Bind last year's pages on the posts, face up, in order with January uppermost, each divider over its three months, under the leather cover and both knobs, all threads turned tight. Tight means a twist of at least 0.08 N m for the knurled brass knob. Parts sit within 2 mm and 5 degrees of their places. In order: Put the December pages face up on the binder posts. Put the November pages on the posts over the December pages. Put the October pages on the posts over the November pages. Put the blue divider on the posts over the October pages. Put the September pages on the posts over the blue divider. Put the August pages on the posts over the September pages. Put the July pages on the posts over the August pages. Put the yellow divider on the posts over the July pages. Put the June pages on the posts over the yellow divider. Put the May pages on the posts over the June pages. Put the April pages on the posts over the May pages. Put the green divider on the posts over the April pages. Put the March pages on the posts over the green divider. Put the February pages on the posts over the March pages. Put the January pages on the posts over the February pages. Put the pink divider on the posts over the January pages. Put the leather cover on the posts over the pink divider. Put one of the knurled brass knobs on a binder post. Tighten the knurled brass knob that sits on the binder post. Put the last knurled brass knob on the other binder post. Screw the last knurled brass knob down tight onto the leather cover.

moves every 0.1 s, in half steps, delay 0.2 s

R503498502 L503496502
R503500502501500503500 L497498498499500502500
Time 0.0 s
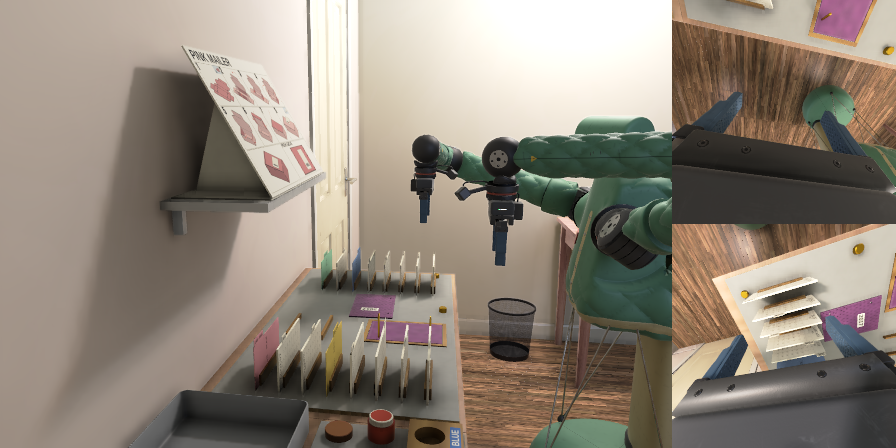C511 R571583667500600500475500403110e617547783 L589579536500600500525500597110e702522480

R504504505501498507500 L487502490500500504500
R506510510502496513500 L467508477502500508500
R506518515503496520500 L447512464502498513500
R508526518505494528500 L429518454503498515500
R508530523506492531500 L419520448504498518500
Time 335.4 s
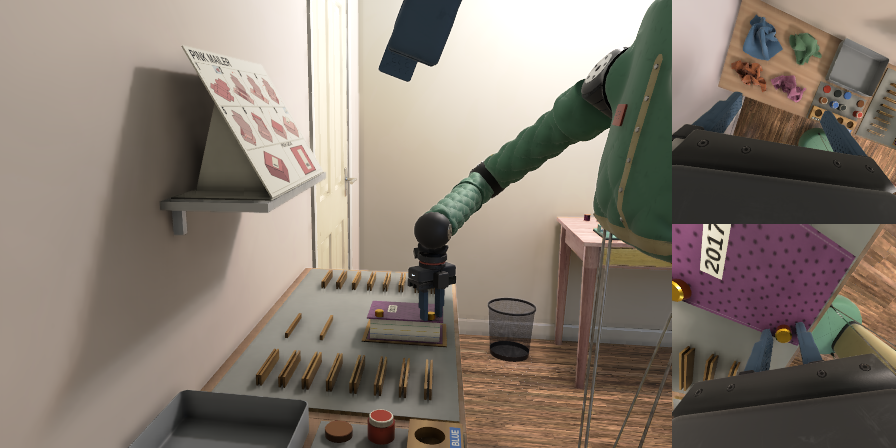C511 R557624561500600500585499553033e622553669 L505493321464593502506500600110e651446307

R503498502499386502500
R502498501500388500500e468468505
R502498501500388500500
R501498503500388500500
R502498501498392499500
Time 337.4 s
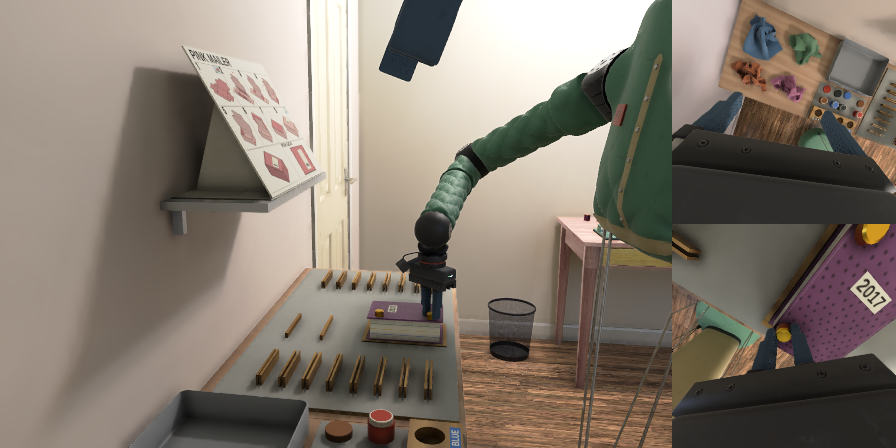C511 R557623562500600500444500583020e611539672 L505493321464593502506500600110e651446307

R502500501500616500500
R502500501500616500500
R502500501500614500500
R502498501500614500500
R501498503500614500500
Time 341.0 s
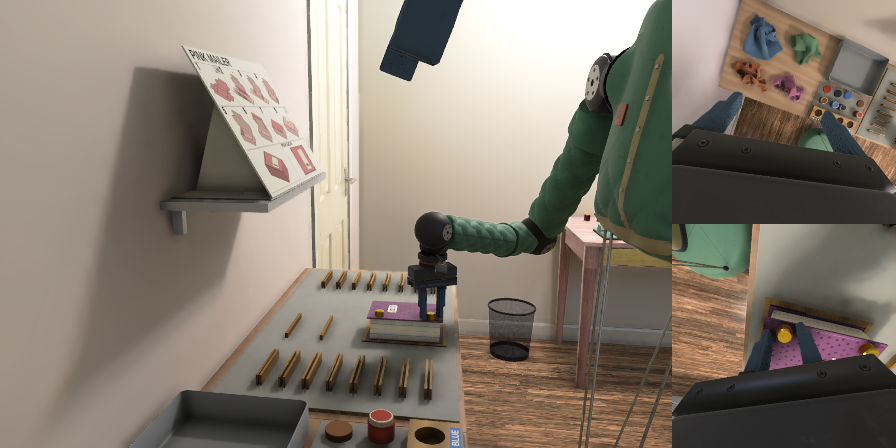C511 R557623561500600500404500470033e651591643 L505493321464593502506500600110e651446307

R503498504499396502500
R503498502500394500500
R503496499498394499500
R502496501498392499500
R502498501498392499500
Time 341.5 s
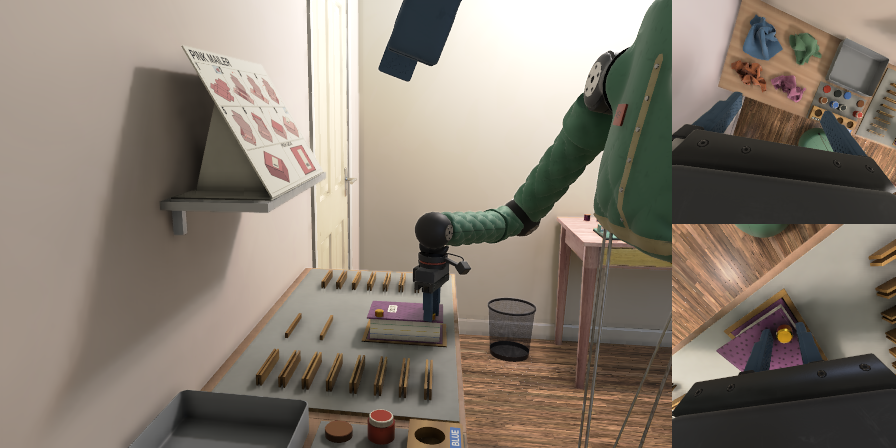C511 R557624562500600500455500411033e642579655 L505493321464593502506500600110e651446307

R502498501500392500500
R502498501500394500500
R503498504500396500500
R503498502498394499500
R503498502498394499500
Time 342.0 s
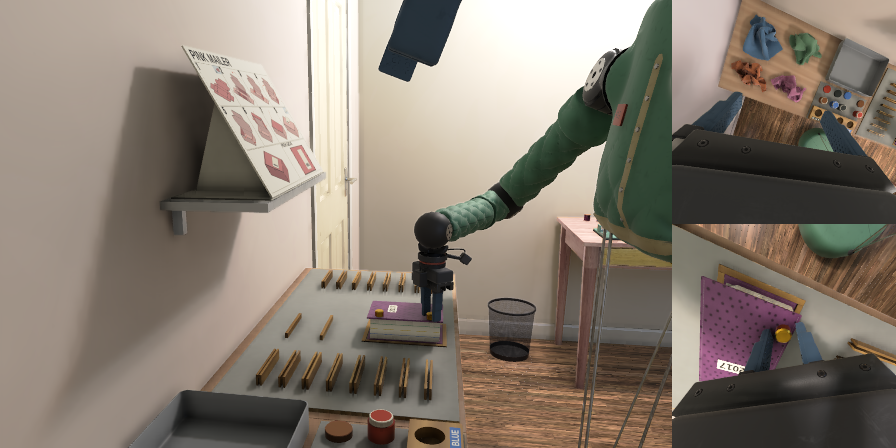C511 R557623561500600500548500412033e633567663 L505493321464593502506500600110e651446307

R502498501499394502500
R502498501499396502500
R502498501500396500500
R503496504500394500500
R502496501500392500500e466466508
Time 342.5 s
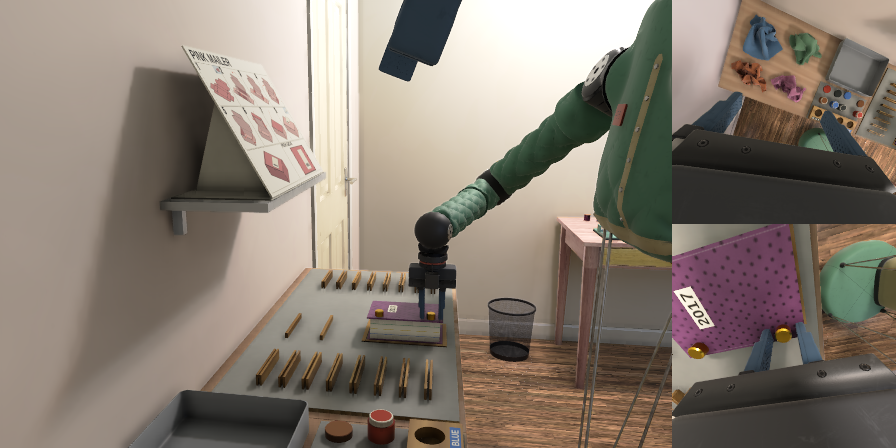C511 R557624561500600500599500489033e626557667 L505493321464593502506500600110e651446307

R502498501500396500500
R502498501500412500500
R502498501498438499500
R502498501498466499500
hold
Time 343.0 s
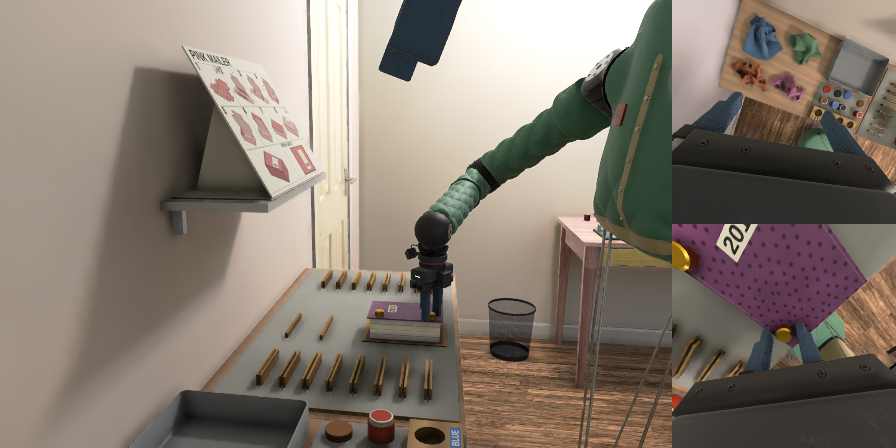C511 R557624561500600500570500572033e619549670 L505493321464593502506500600110e651446307

R503498504
R503496504500502500482
R502498501
hold
hold
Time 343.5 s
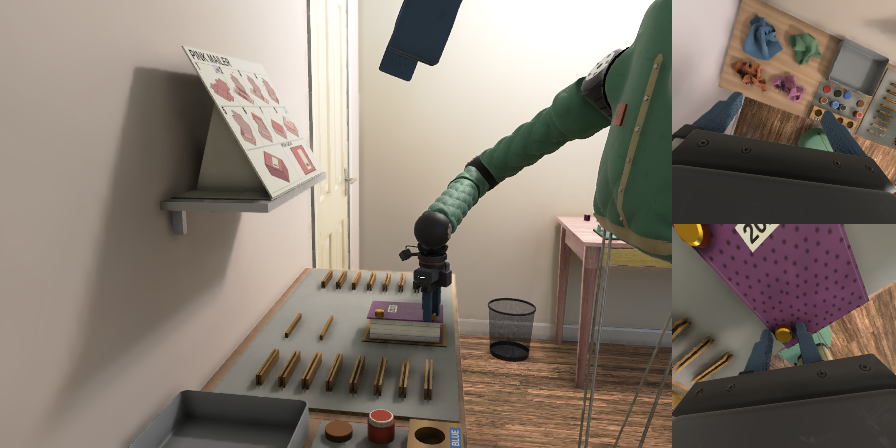C511 R557623562501600500558500581033e618548670 L505493321464593502506500600110e651446307

R502498501499504502500
R502498501500524500492
R503498502500550500500
R503498502500578500500
R503498504500600500500
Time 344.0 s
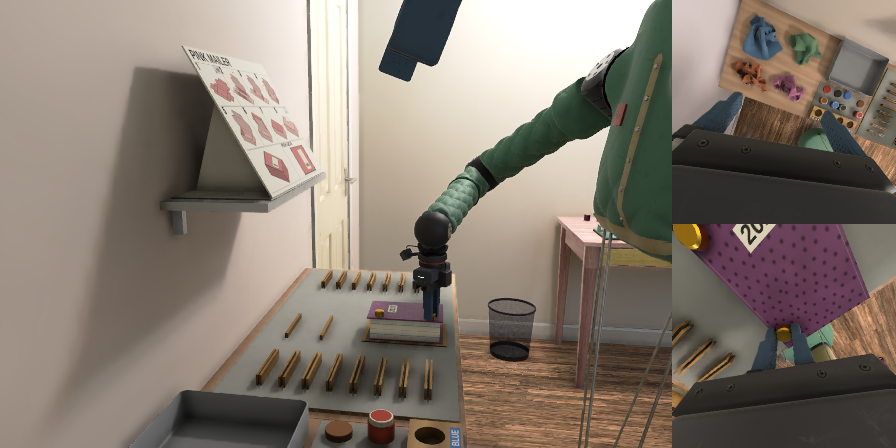C511 R557623561501600500564500577021e618548670 L505493321464593502506500600110e651446307

R503498502500610500500
R503498502500612500500
R503498502501610498500
R503498502501610498500
R503498502500614500500
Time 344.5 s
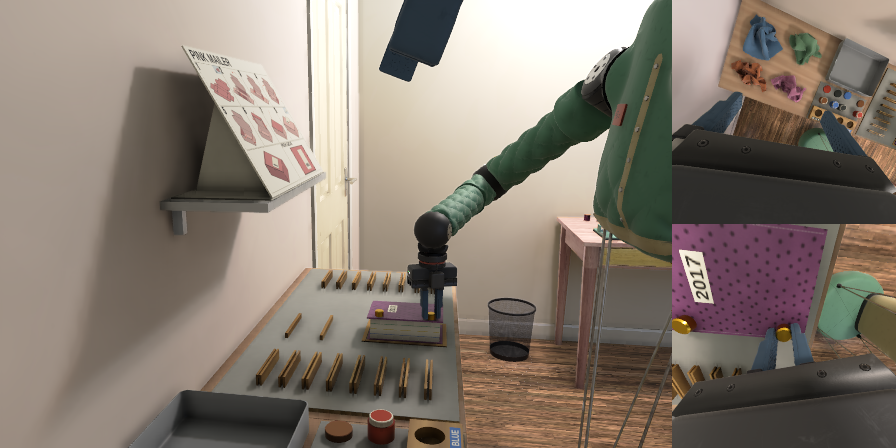C511 R557623561500600499600500502021e625556668 L505493321464593502506500600110e651446307

R503498502500612500500
R503498502501612498500e521540479
R503498502501614498500
R502498501500614500500
R500500500499610502500
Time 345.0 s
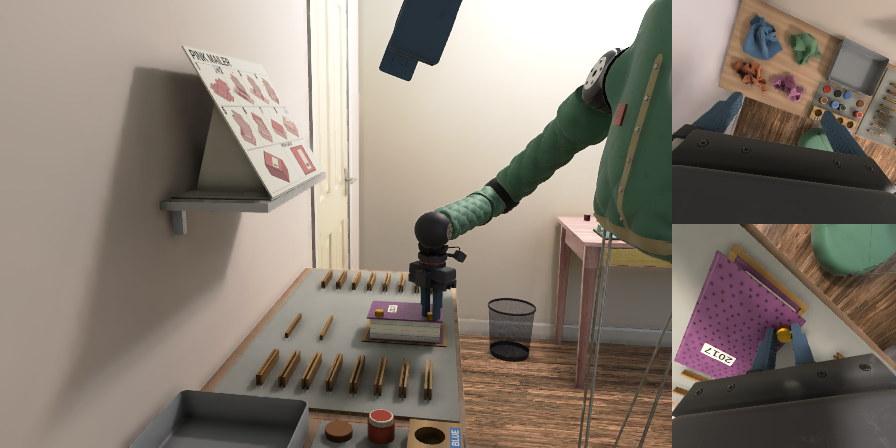C511 R557623562500600500556500417021e632565664 L505493321464593502506500600110e651446307

R502500501500594500500
R502500501500570500500
R502500501500540500500
hold
hold
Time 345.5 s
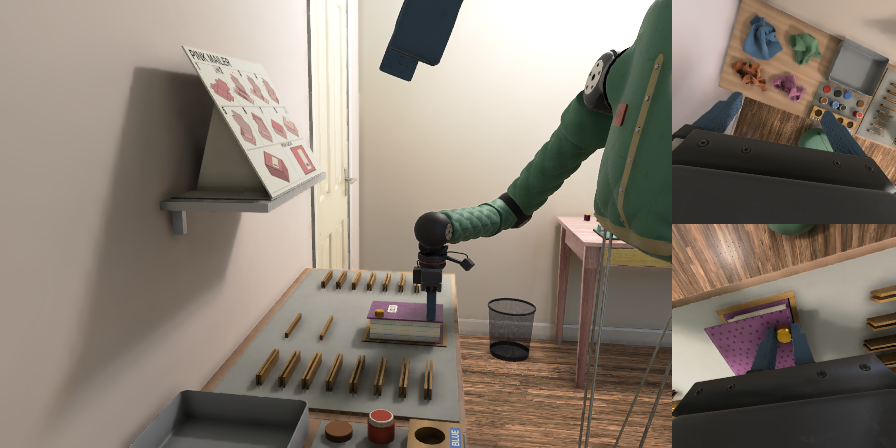C511 R557623561500600500473500404021e639575657 L505493321464593502506500600110e651446307

R502498501500500500517
hold
hold
hold
hold
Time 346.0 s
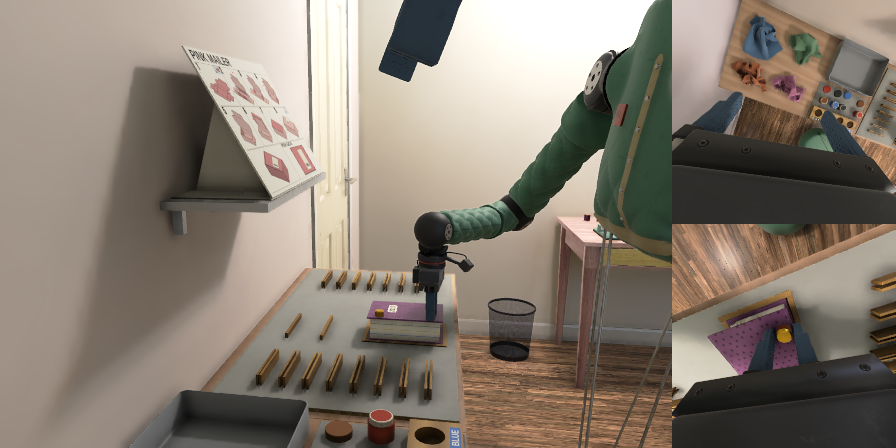C511 R557623561500600500467500405037e640576656 L505493321464593502506500600110e651446307

R503486502
R503472504
R507460516
R512454532
R524458559
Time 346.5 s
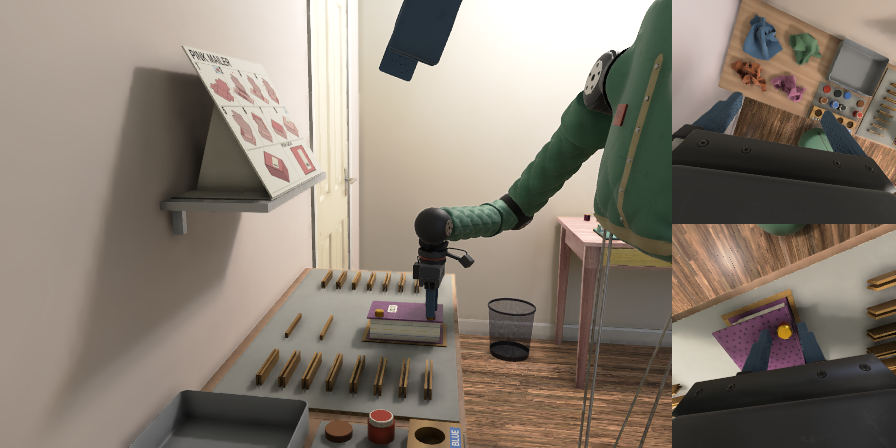C511 R557620562500600500468500405037e639576657 L505493321464593502506500600110e651446307

R535468581
R540472593
R542472594
R540472593
R536474588
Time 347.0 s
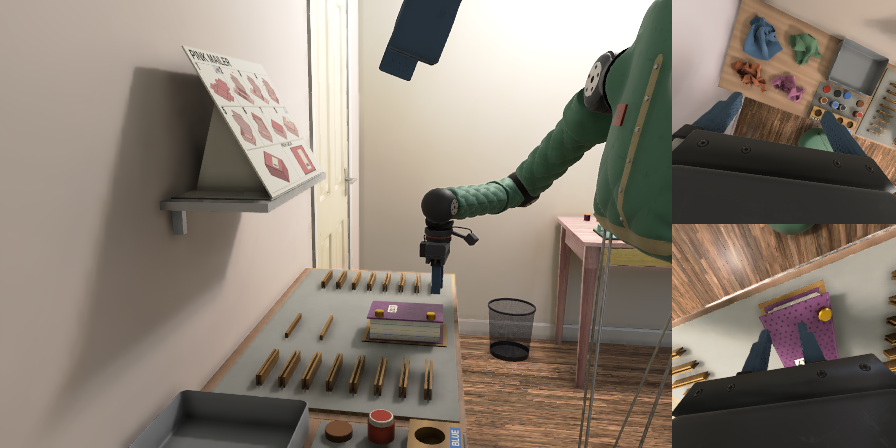C511 R565611579500600500468500405037e649561670 L505493321464593502506500600110e651446307

R527480567
R520486546
R512494520
R504496509
hold
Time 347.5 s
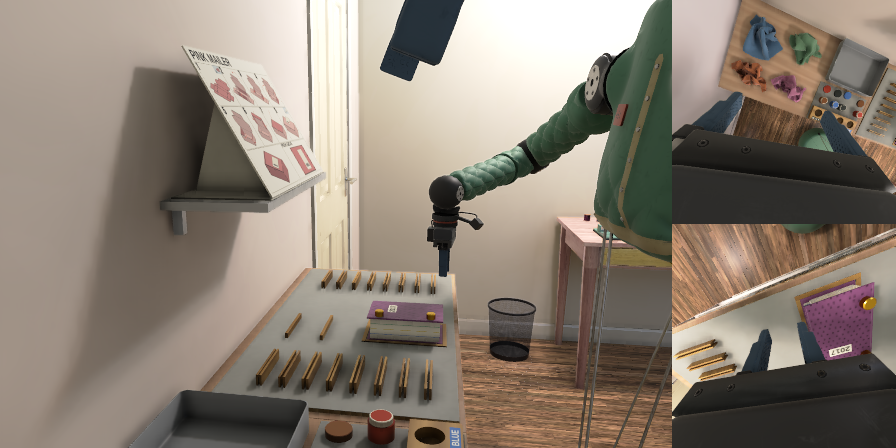C511 R572606596500600500468500405037e661536683 L505493321464593502506500600110e651446307

hold
hold
hold
hold
hold
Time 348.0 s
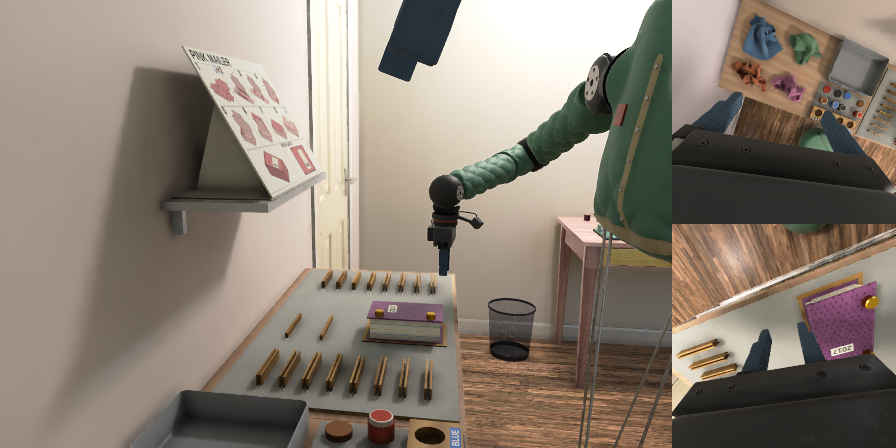C511 R572606597500600500467500405037e662534684 L505493321464593502506500600110e651446307

hold
hold
hold
hold
hold
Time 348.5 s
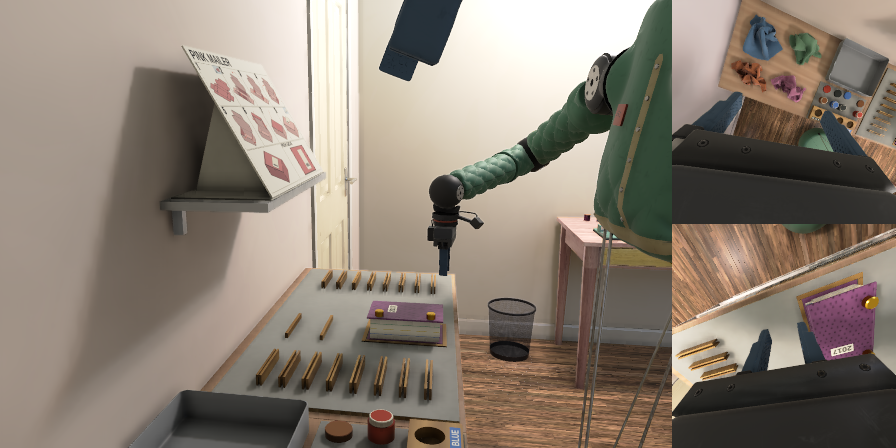C511 R572606597500600500468500405037e662534684 L505493321464593502506500600110e651446307

done
